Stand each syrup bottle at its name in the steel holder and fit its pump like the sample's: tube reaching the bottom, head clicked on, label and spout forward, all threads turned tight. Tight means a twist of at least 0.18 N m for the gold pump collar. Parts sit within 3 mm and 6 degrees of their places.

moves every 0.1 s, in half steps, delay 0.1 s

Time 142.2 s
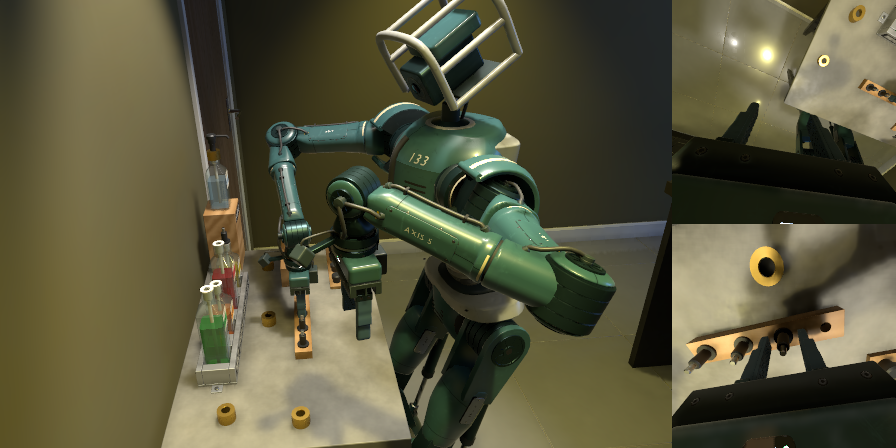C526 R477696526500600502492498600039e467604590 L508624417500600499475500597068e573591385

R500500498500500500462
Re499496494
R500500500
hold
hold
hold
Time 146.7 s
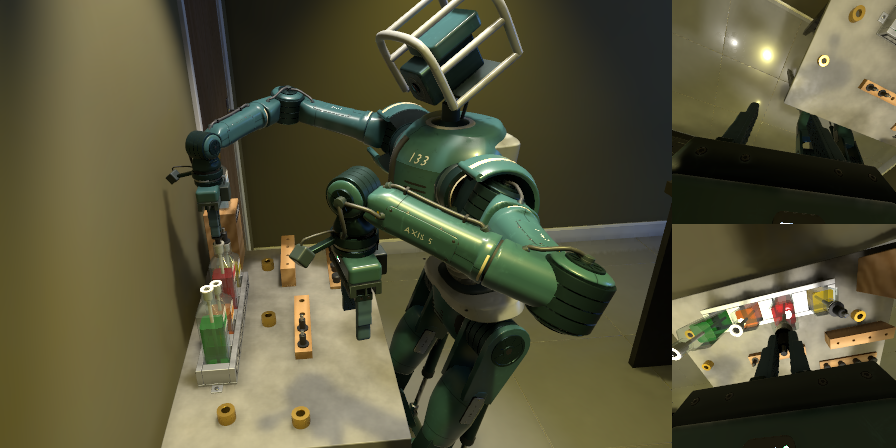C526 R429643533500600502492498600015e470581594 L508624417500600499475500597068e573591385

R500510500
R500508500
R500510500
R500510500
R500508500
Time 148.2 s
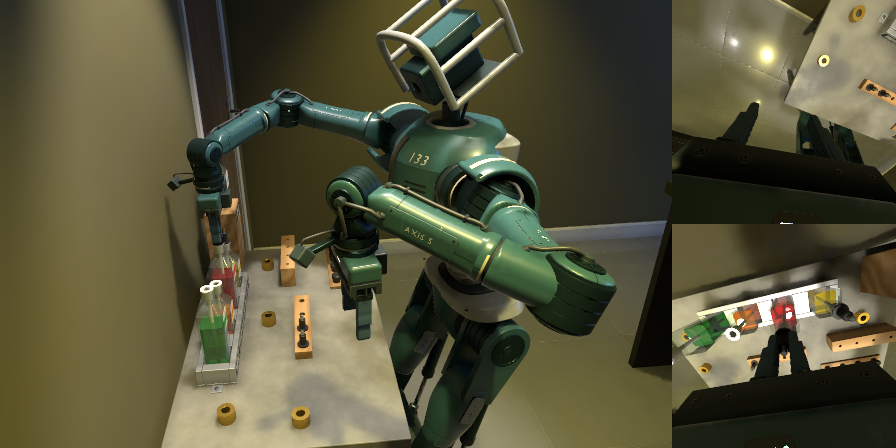C526 R429647533501600502492498600016e470583594 L508624417500600499475500597068e573591385

hold
hold
hold
hold
R500484500500500500510
R500464500
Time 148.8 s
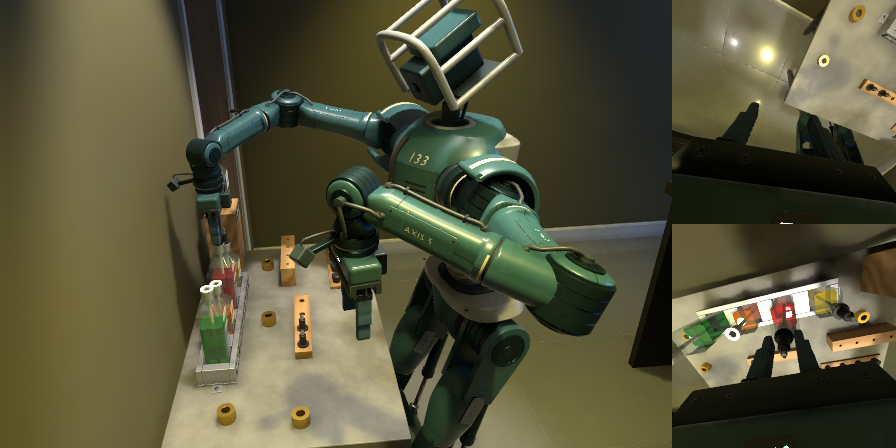C526 R429647533501600502492498600029e469583594 L508624417500600499475500597068e573591385

R504442499
R512436498e511464502
R539460492
R570496485
R592528482
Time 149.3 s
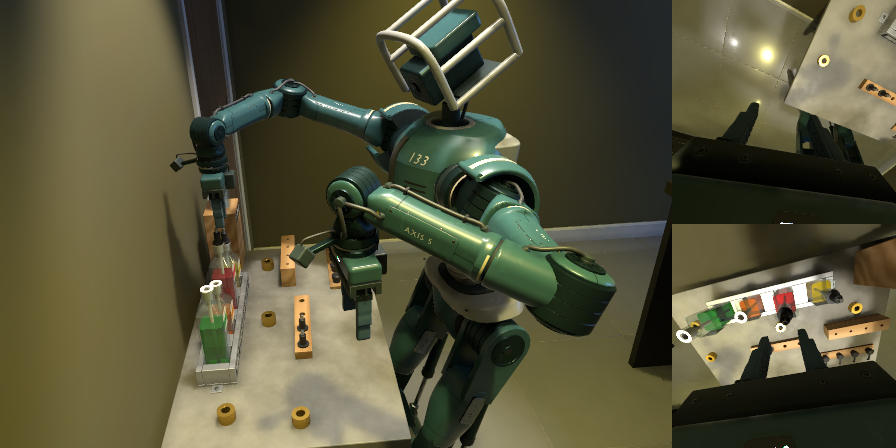C526 R438635531501600502492498600039e472576596 L508624417500600499475500597068e573591385

R604550478
R607562475
R604568472e494510489
R597574467
R588582461500500500500
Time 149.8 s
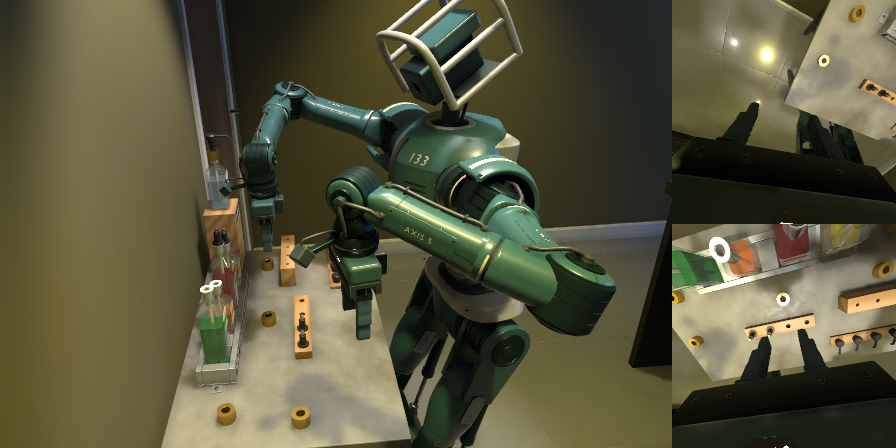C526 R466652523500600502492498600039e471580595 L508624417500600499475500597068e573591385

R570592452
R550598448
R530598459e484552436
R517588474e490546455
R508562488e495536478
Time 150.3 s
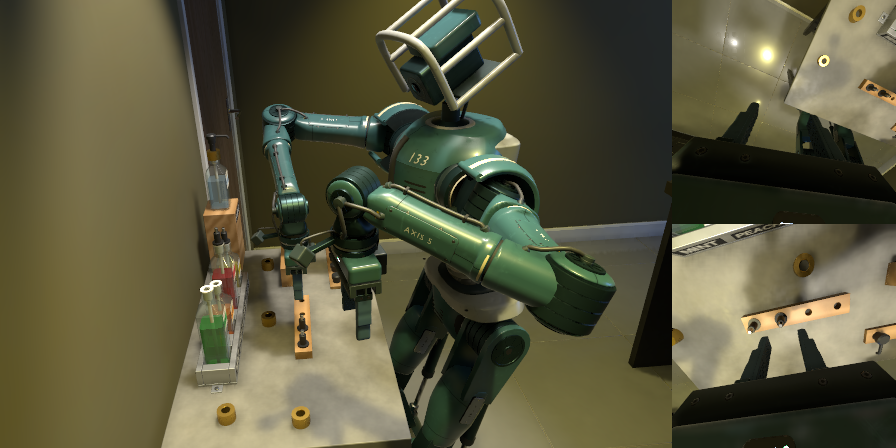C526 R478675512500600502492498600039e466590580 L508624417500600499475500597068e573591385

R502538498e498522492
R498518500
hold
hold
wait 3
R500512500
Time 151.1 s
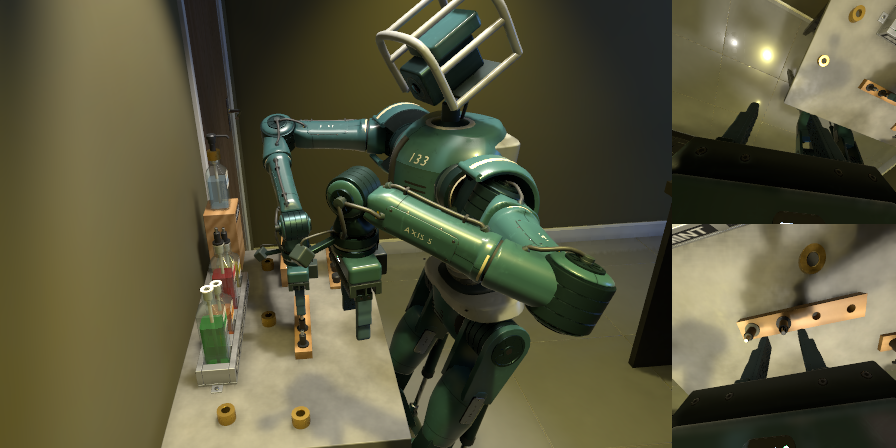C526 R478683511500600502492498600039e465595577 L508624417500600499475500597068e573591385

R500528500
R502546500
R502554500
R500546500500502500500
R500530500
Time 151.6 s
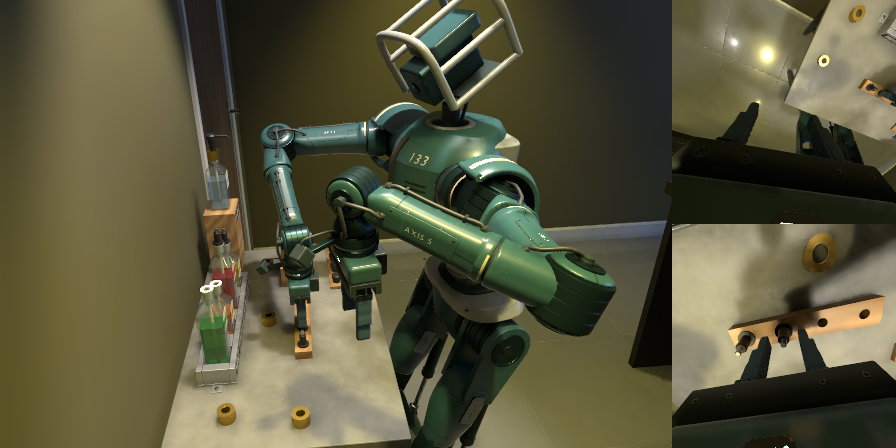C526 R478693511500600502492498600039e465601575 L508624417500600499475500597068e573591385

R500514500
hold
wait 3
R500500500500500500462
hold
hold
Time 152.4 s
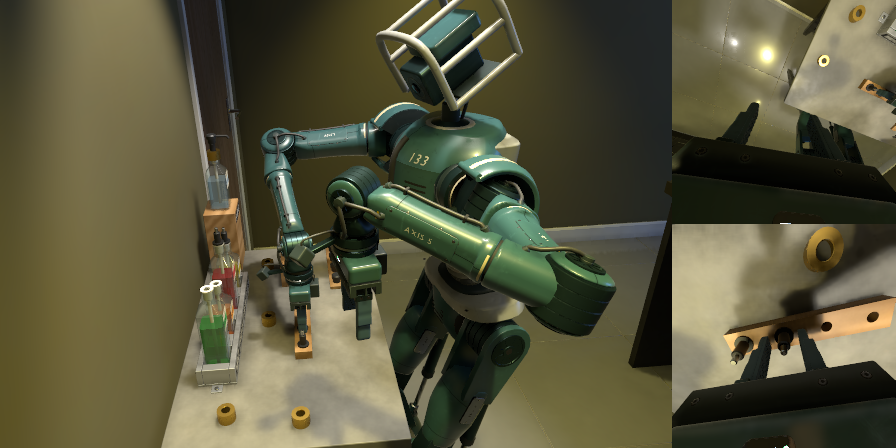C526 R478696511500600501492499600035e465604574 L508624417500600499475500597068e573591385

hold
hold
hold
hold
hold
R500490500
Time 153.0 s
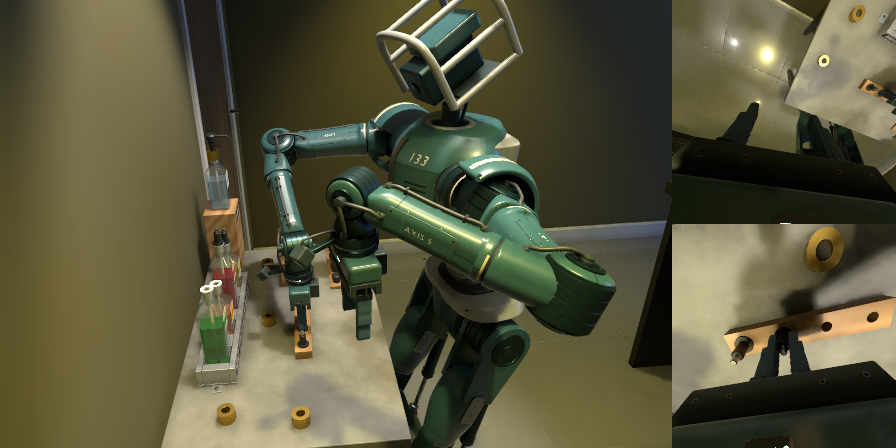C526 R478696511500600501492499600015e465604574 L508624417500600499475500597068e573591385

R500478500e499482504
R500464500e499472504
R496454501e498470509
R484440499e501464514
R465426497e502454520
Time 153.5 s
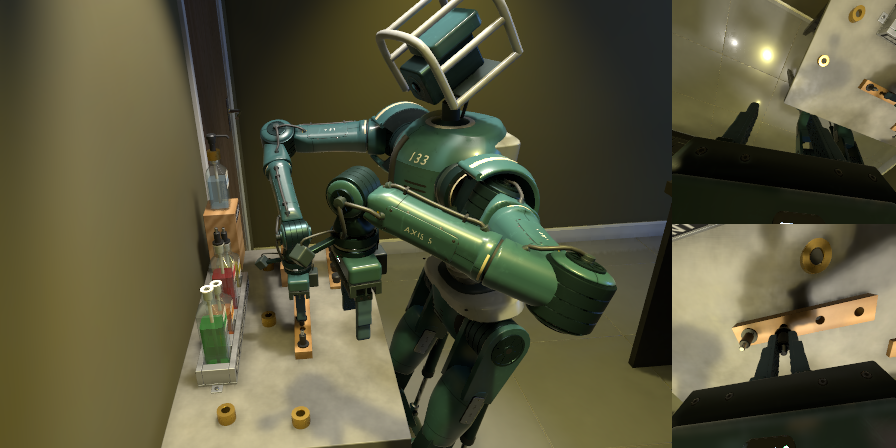C526 R478687511500600501492499600015e465599576 L508624417500600499475500597068e573591385

R444418496
R425414491
R414416492
R410418492
R409420493e505468493
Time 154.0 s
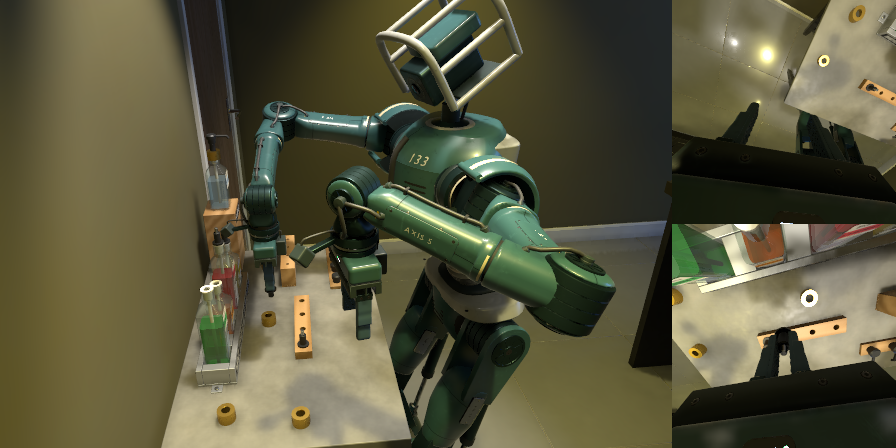C526 R456662510501600502493498600015e466587580 L508624417500600499475500597068e573591385

R410422490
R412428490
R417440493
R434470496
R454502495
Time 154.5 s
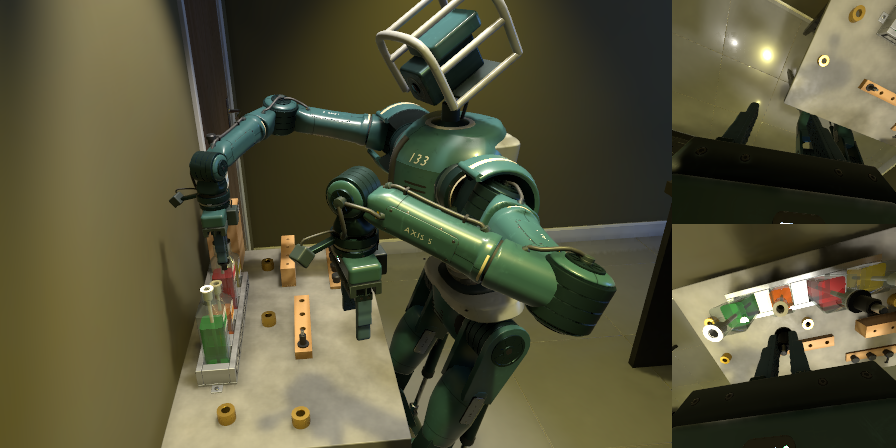C526 R435645508501600502493498600015e467582575 L508624417500600499475500597068e573591385

R477522497
R494526499
R500516502
hold
hold
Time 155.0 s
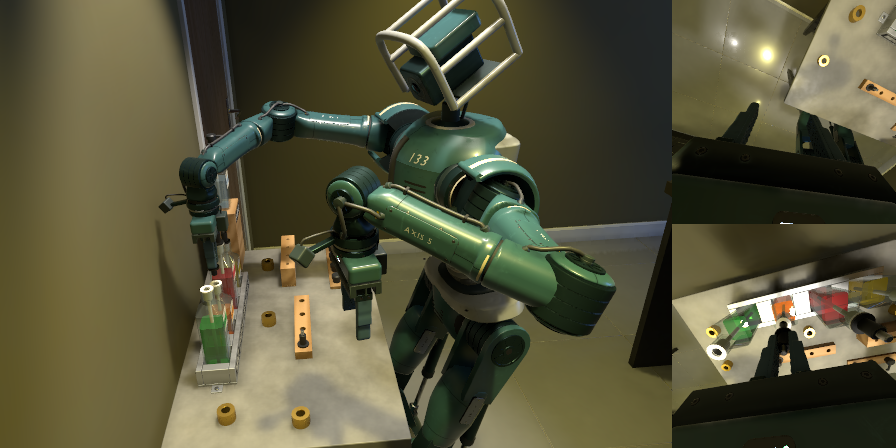C526 R431649508500600502493498600015e466585572 L508624417500600499475500597068e573591385

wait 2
R500504500
R500508498
R500510498
R500510500
R500510500e500500498
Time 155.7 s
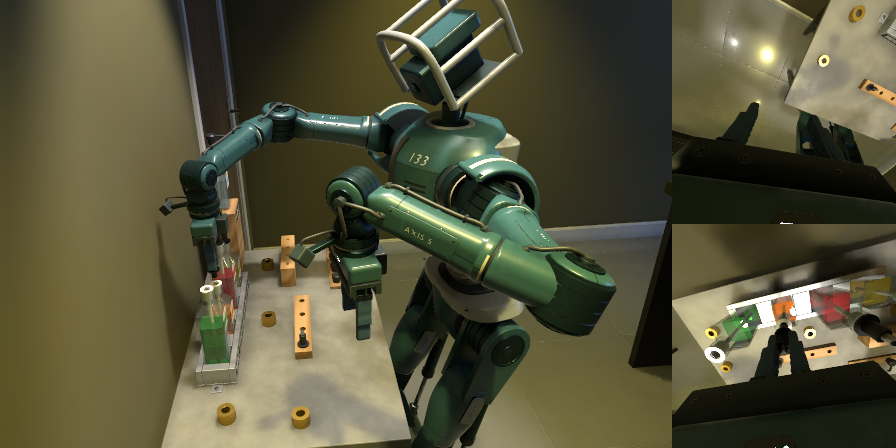C526 R431651507501600502493498600015e466586572 L508624417500600499475500597068e573591385

R500510500e499500496
R500508500
R500510500
R500510500
R500510500
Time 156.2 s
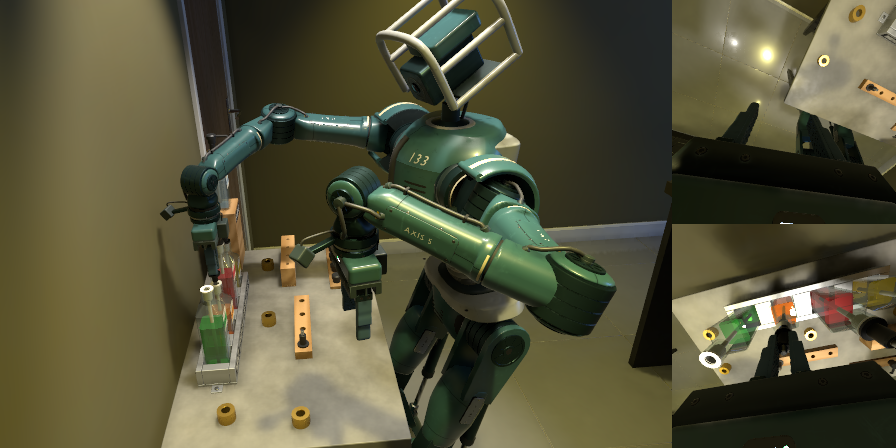C526 R431654508501600502493498600015e466587572 L508624417500600499475500597068e573591385

R500510500
R500510500
R500510500
R500510500
R500510500
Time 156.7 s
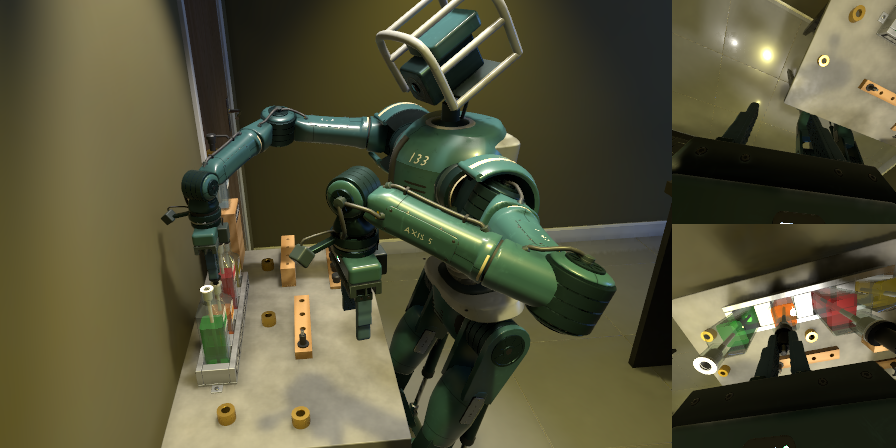C526 R431656507501600502493498600015e466588571 L508624417500600499475500597068e573591385

R500510500
R500510500
R500510500
R500508500
hold
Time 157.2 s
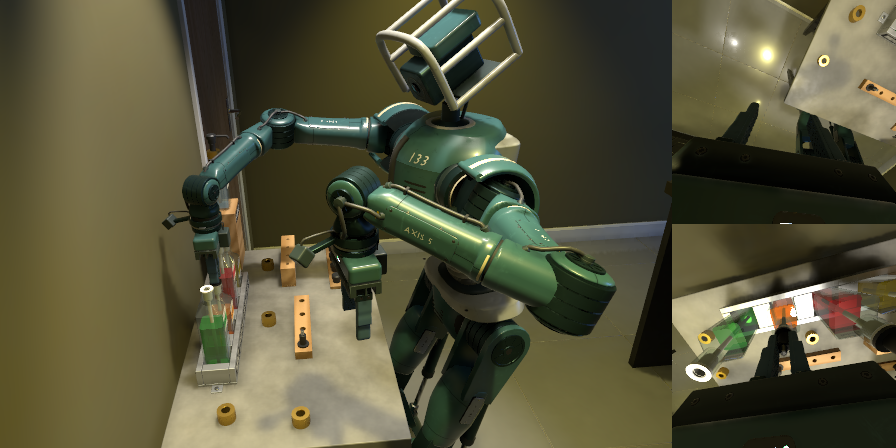C526 R431659508500600502493498600015e466590571 L508624417500600499475500597068e573591385

hold
R500502500500500500514
hold
hold
hold
hold
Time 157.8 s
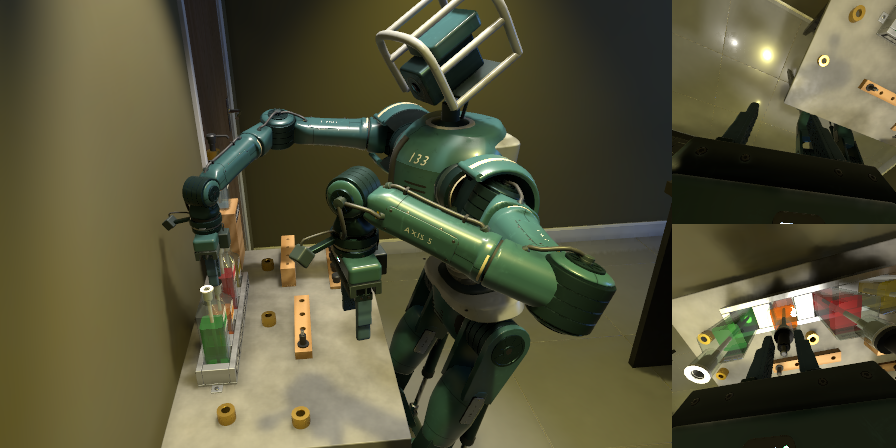C526 R431660508500600502493498600029e466590571 L508624417500600499475500597068e573591385

hold
R500482500500500500510
R500462500
R504442499e505466503
R512436498e507460505
R541460491
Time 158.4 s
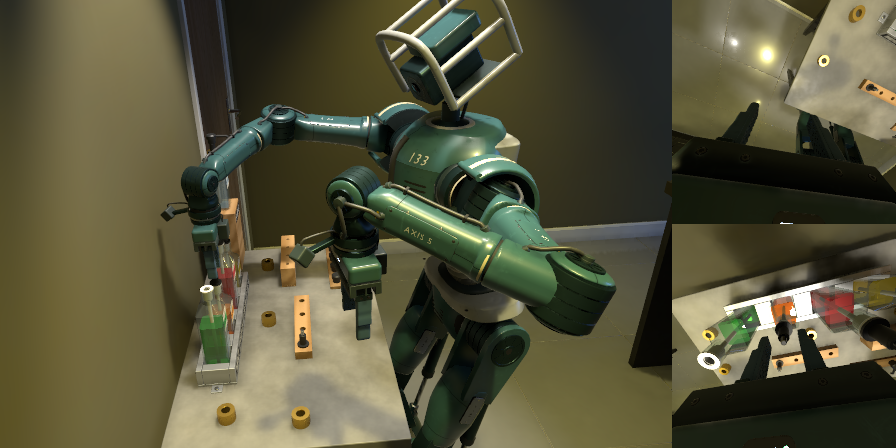C526 R432650507500600502493498600039e467584572 L508624417500600499475500597068e573591385

R572494485
R595526478
R607546475e500502498
R613558474e499506486
R609562475e497516478
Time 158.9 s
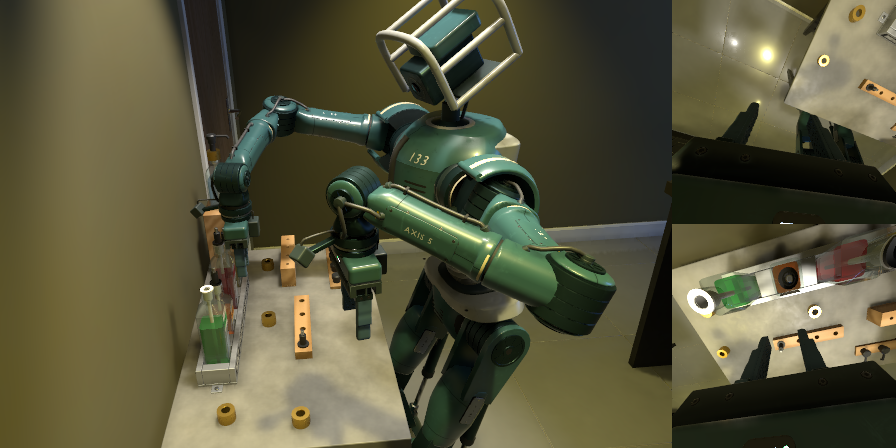C526 R452652503500600502493498600039e467582573 L508624417500600499475500597068e573591385

R602574478e497524468
R590584481
R565586486
R539582492
R518560496
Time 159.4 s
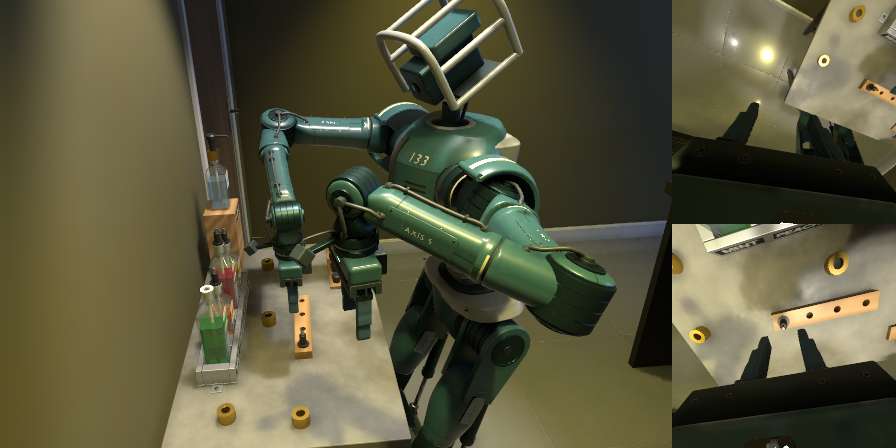C526 R477673497500600502493498600039e466590564 L508624417500600499475500597068e573591385

R504536499
R500518500
hold
hold
hold
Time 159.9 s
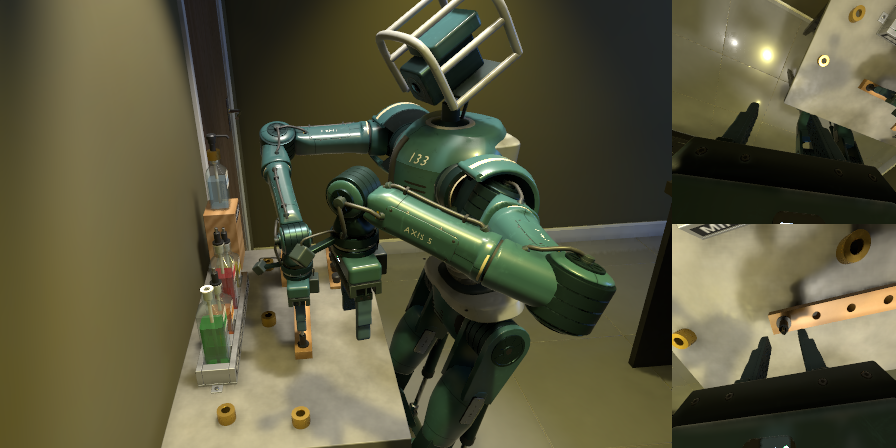C526 R479683496500600502492498600039e466596562 L508624417500600499475500597068e573591385

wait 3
R500514500
R500530500
R500546500e503522487
R500554500
R500544500
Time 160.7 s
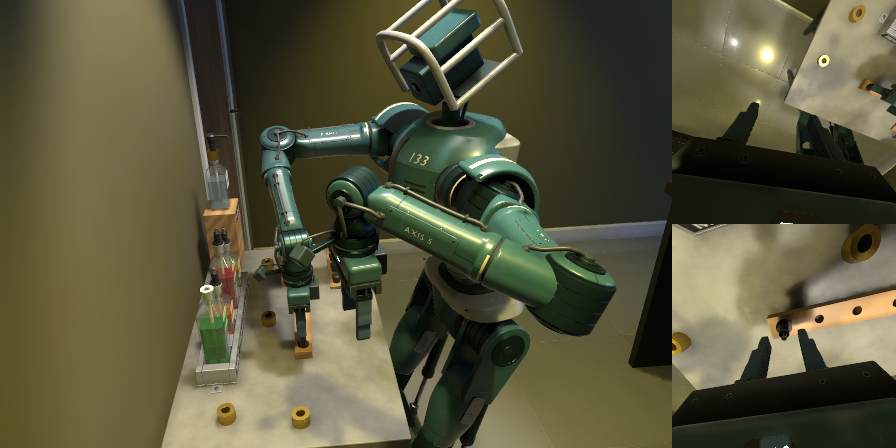C526 R479689496500600502492498600039e466599561 L508624417500600499475500597068e573591385

R500530500
R500514500
hold
hold
R500500500
R500500500500498500462
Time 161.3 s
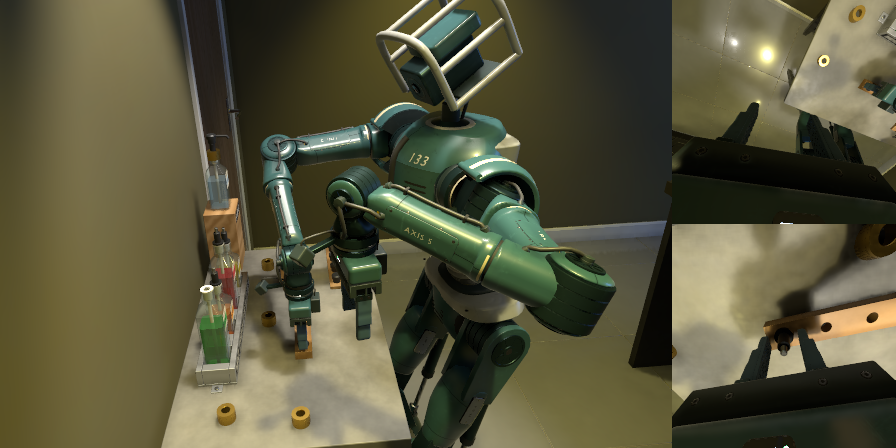C526 R479696496500600502492498600039e467604559 L508624417500600499475500597068e573591385

hold
R500500500500500500500
hold
hold
hold
